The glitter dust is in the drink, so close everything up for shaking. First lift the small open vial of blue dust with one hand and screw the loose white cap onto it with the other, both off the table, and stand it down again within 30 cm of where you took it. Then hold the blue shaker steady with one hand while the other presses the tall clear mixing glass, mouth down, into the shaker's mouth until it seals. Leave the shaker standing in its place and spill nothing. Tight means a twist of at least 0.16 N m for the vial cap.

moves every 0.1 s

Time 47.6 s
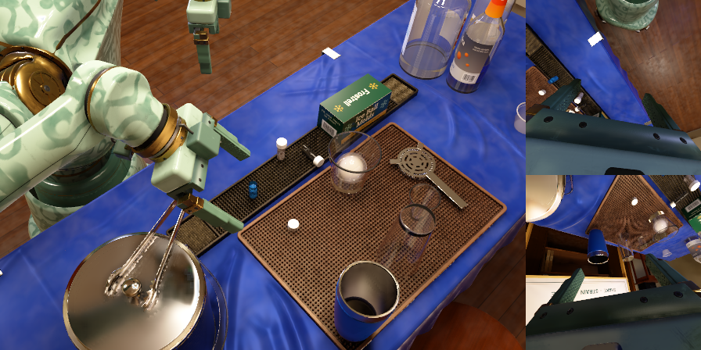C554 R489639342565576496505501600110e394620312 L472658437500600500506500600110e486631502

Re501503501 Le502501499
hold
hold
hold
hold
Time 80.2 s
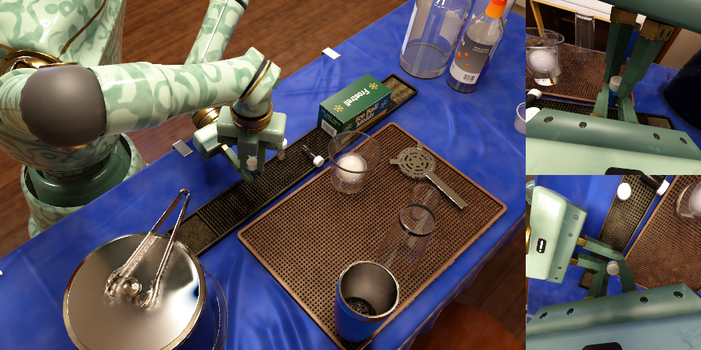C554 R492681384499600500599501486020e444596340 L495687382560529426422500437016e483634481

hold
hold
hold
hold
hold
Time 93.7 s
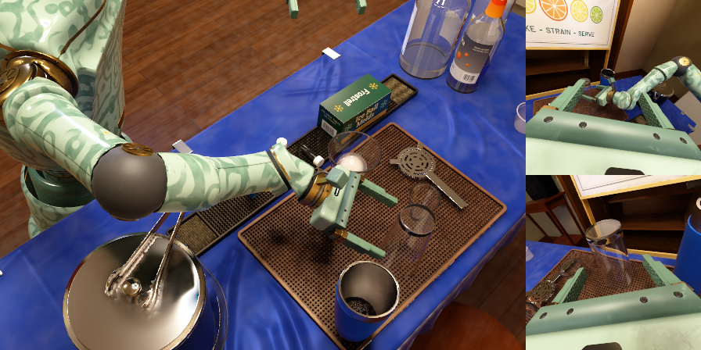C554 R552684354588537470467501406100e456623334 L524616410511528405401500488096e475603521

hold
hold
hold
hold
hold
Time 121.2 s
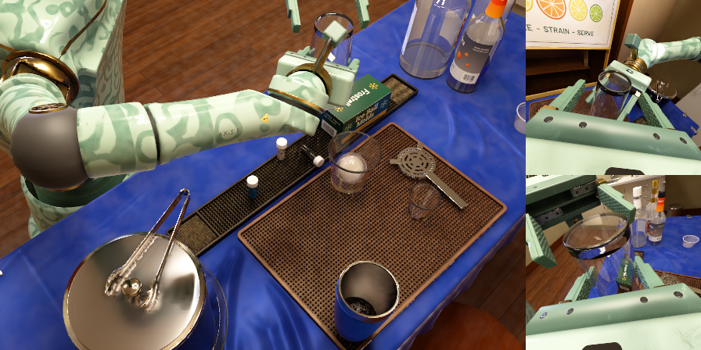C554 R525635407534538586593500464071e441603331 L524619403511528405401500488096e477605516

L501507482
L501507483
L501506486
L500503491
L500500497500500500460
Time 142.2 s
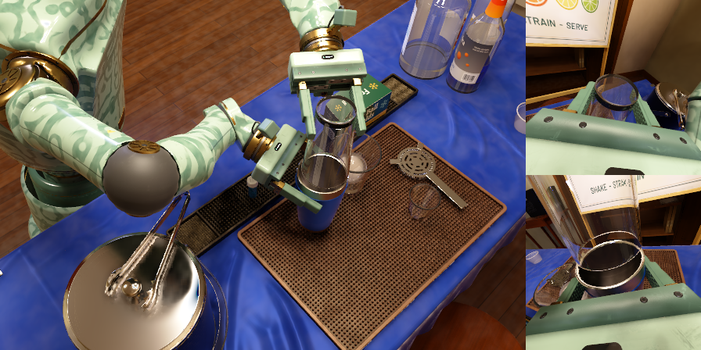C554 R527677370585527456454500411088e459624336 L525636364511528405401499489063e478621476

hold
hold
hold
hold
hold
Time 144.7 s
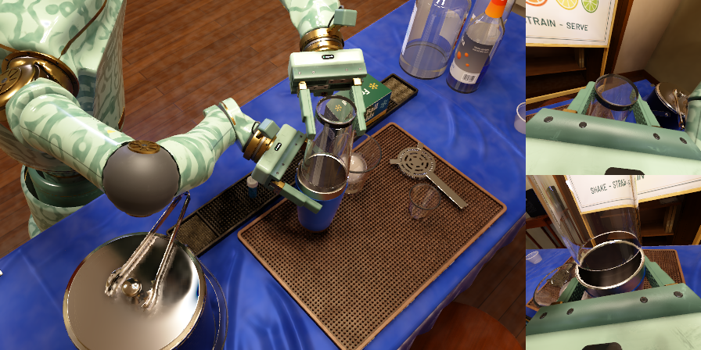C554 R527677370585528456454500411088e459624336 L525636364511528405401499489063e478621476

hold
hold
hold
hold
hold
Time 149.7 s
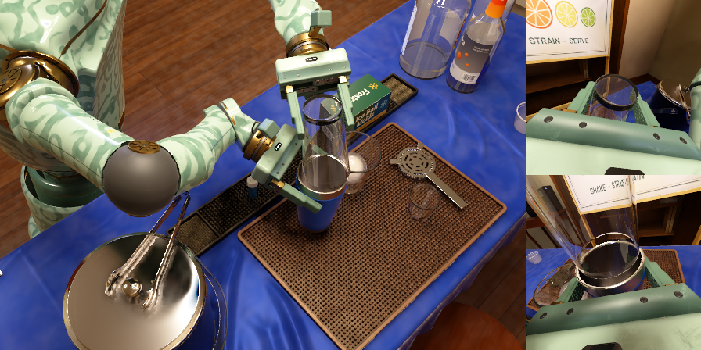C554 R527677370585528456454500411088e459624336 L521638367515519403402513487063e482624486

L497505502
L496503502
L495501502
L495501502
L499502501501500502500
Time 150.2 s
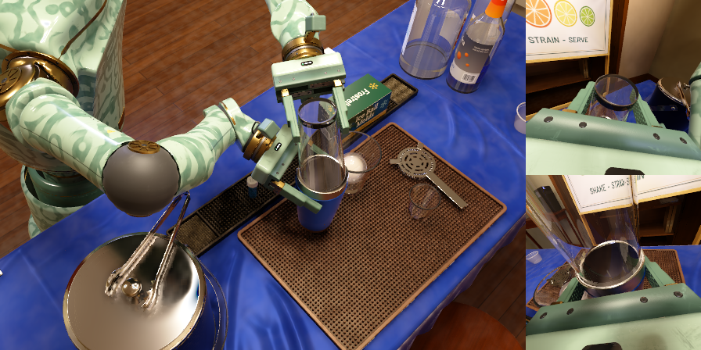C554 R527677370585528456454500411088e459624336 L520640367515519403402514487063e483625487

L503503498503500505500
L506503496504500507500
L507502496504500508500
L508502496504500508500
L507503497503500506500
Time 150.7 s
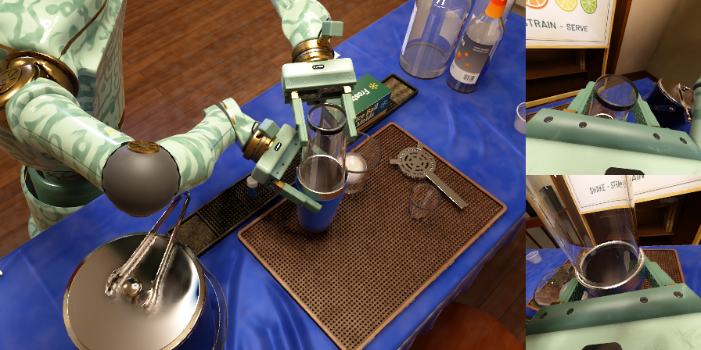C554 R527677370585528456454500411088e459624336 L523642366512526404401502489063e481624481

L504505498
L501507500
L500508500500500500500
L500512500
L500516499
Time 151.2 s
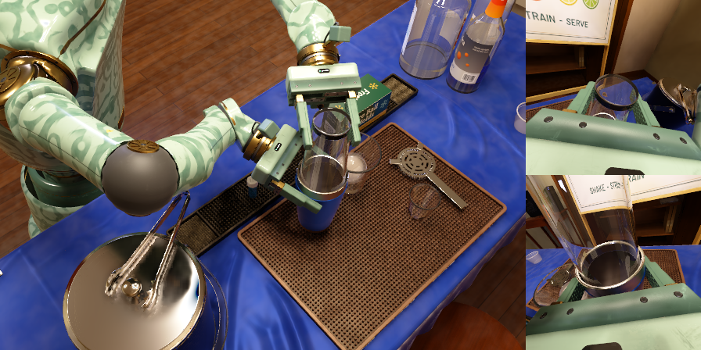C554 R527677370585528456454500411088e459624336 L524644365511527404401499488063e480626479

L500519500
L500520499502500500500
hold
hold
hold
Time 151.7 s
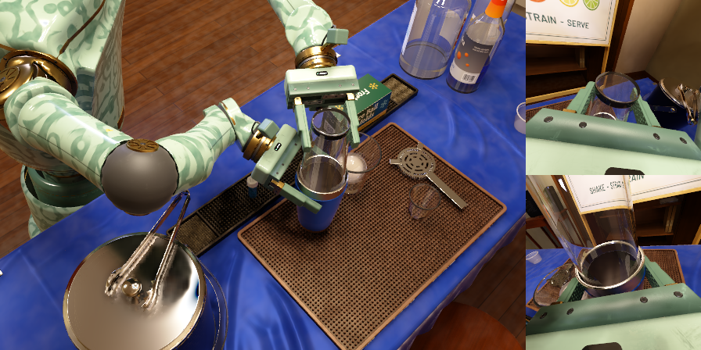C554 R527677370585528455454500411088e459624336 L524645365512526404401500488064e481627480

hold
hold
hold
hold
hold
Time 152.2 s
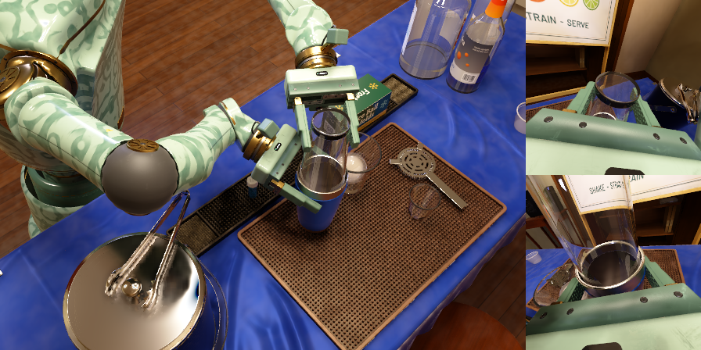C554 R527677370585528455454500411088e459624336 L524645365512526404401500488064e481627480

hold
hold
hold
L501510500
L501504500
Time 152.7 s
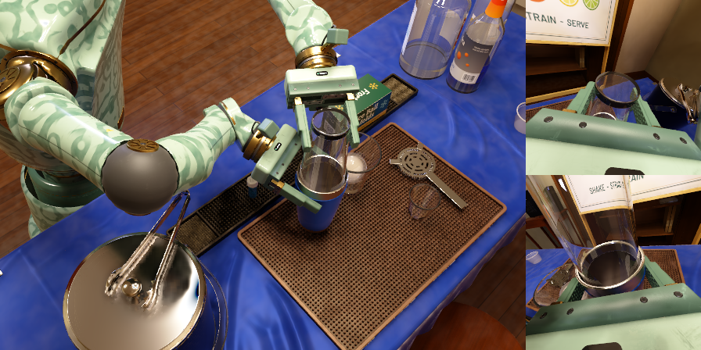C554 R527677370585528455454500411088e459624336 L524645365512526404401500488064e481627480

L500499500
L499494500
L499493500
hold
hold
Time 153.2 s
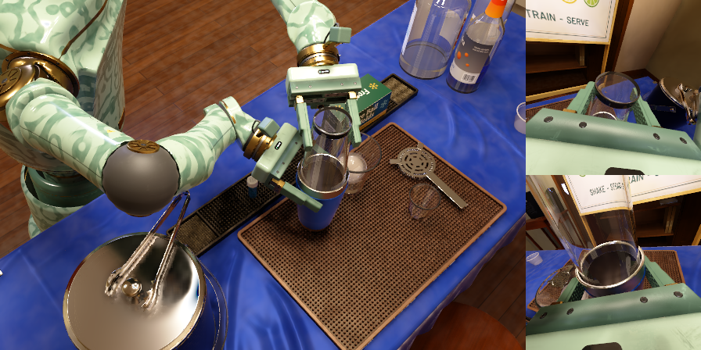C554 R527676370585527455453500412088e459624336 L525644365511528405401499488064e480625479

hold
hold
hold
hold
hold
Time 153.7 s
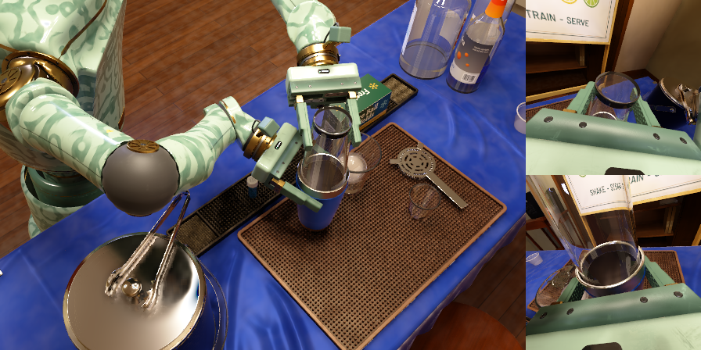C554 R527676370585527455453500411088e459624336 L525644365511528405401499488064e480625479

hold
hold
hold
hold
hold
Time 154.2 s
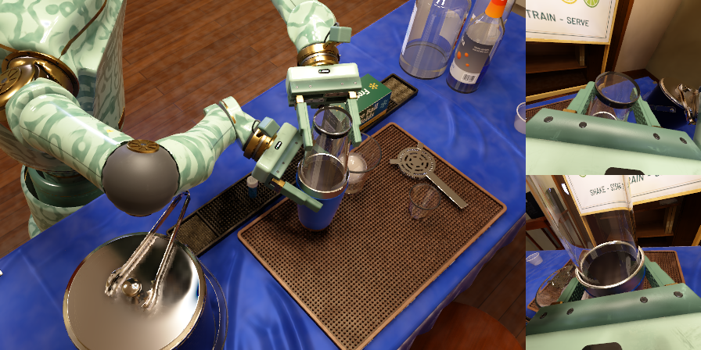C554 R528676370585527455454500411088e459624336 L525644365511528405401499488064e480625479

hold
hold
hold
hold
hold
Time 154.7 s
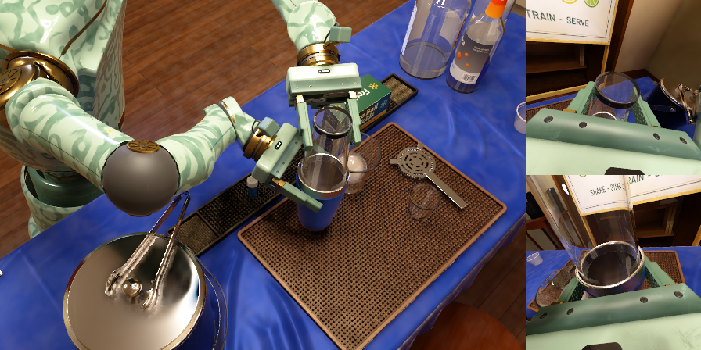C554 R528676370585527455454500411088e459624336 L525644365511528405401499488064e480625479

hold
hold
L499500501
L499502501500500500536
L499502501
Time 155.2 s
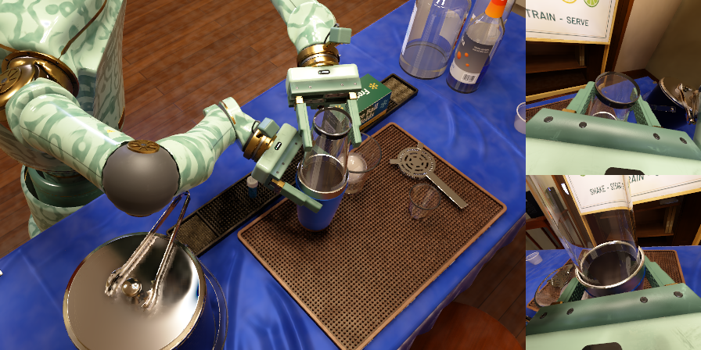C554 R527677370585528455454500411088e459624336 L525644365511528405401499488079e480625479

hold
hold
L499500501
L498497509
L496494518
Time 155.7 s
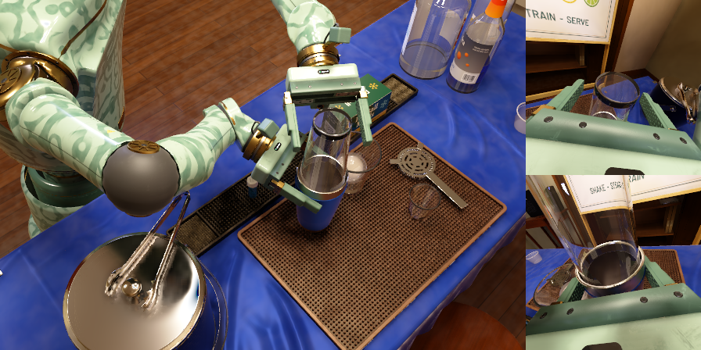C554 R527677370585528456454500411088e459624336 L525644366511528405401499488100e481625481

L496491529e506484532
R500497501 L495489535e505483539
R499489500 L495484537e502480538
R499479498 L495480534
R499469489 L495482527500501499500
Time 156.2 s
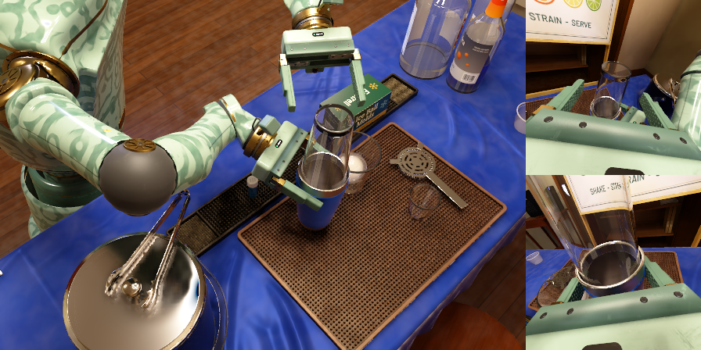C554 R527673369585528456454499411088e457622335 L523638383512528405401499488100e482615499

R499465478 L495489519
R502467466501503499500 L498495510
R504471459501507499500e473497480 L499497503
R506477454500513499500
R508484451499516499500
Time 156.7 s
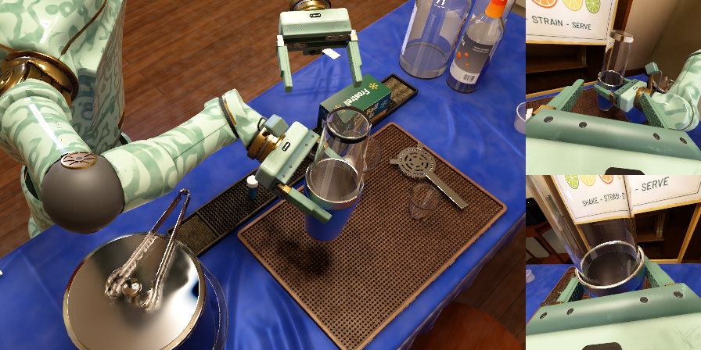C554 R529659352581528448446500416088e445617326 L522635388511528405401500488100e482613504

R510490450499518499500
R510498450500519499500e505503502
R511506451500519500500e510507504
R511514454499518500500
R510523461499516500500
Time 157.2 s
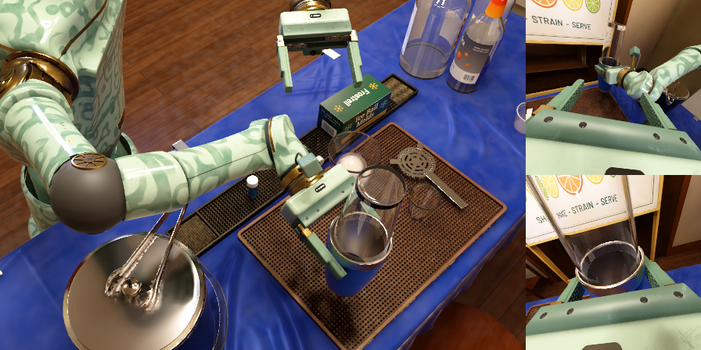C554 R536660326560528425422500438088e448619327 L522635388511528405401500488100e482613504

R508529469499513499500
R506530479499508499500
R503527489499504500500
R500520496
R499513500
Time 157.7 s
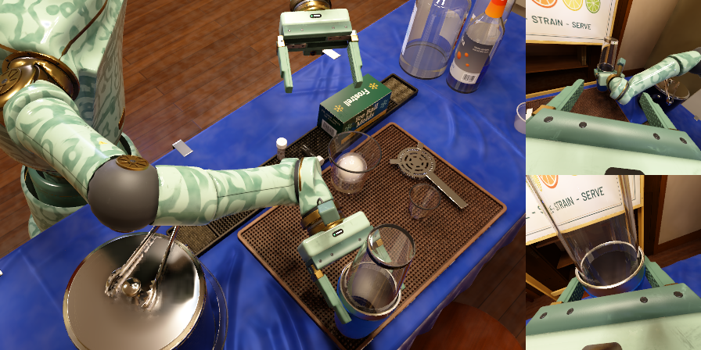C554 R539675315549528417414500449088e455626331 L522635388511528405401500488100e482613504

R499506501
R499502502500500500522
hold
hold
hold
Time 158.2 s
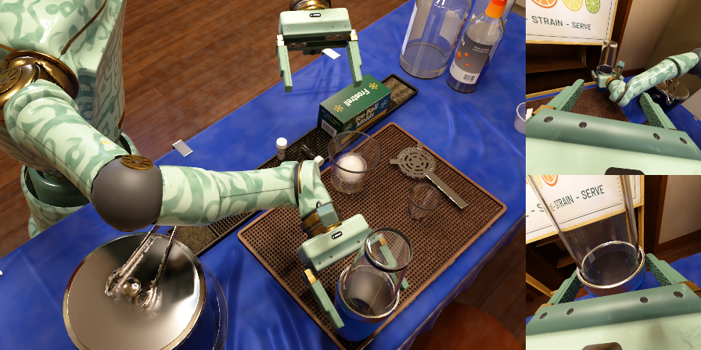C554 R539677316549528417414500449110e456626332 L522635388511528405401500488100e482613504

R498500501
R494496509e498501498
R489493519
R484488529
R482484534
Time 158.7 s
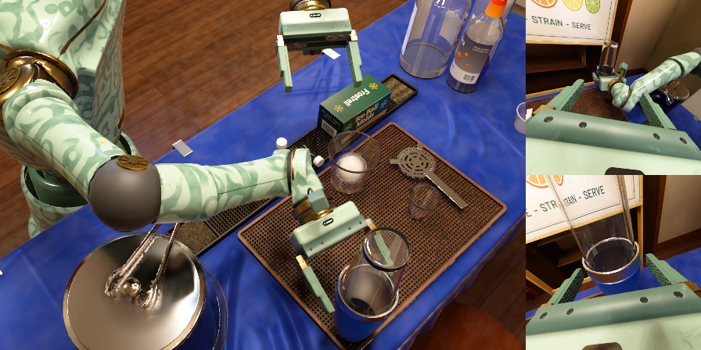C554 R535675322549528417414500449110e455625332 L522635388511528405401500488100e482613504

R486476532503498501500
R490474526505498502500
R489483519501500500500
R487497514496502499500
R491504507496502499500
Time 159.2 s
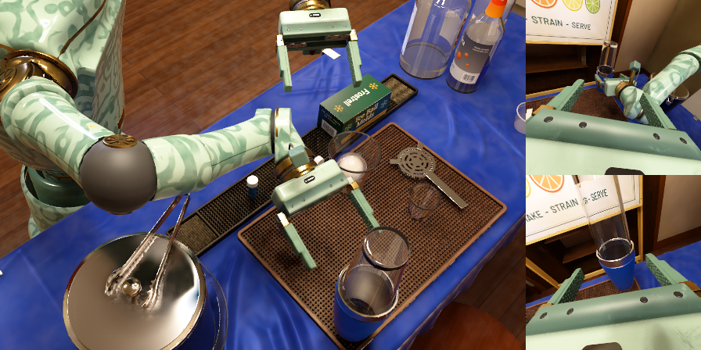C554 R528667335550529418415500448110e455618334 L522635388511528405401500488100e482613504

R496502503
hold
R499499500
hold
hold
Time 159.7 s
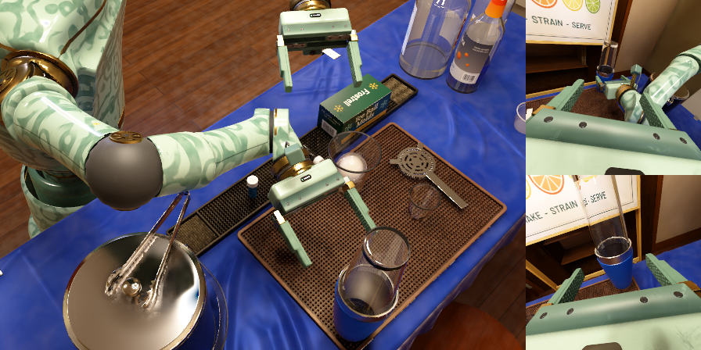C554 R528667335549528417414500449110e455618335 L522635388511528405401500488100e482613504

hold
hold
hold
hold
hold
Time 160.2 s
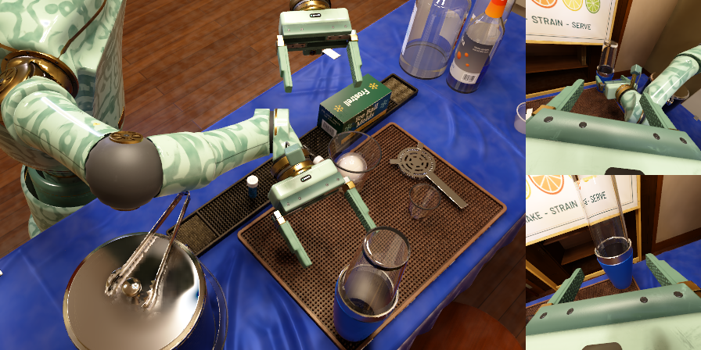C554 R528667335549528417414500449110e455618335 L522635388511528405401500488100e482613504

hold
hold
hold
hold
hold
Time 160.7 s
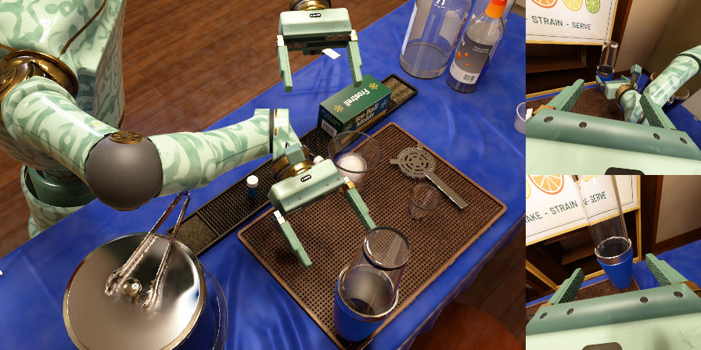C554 R528667335549528417414500449110e455618335 L522635388511528405401500488100e482613504

done
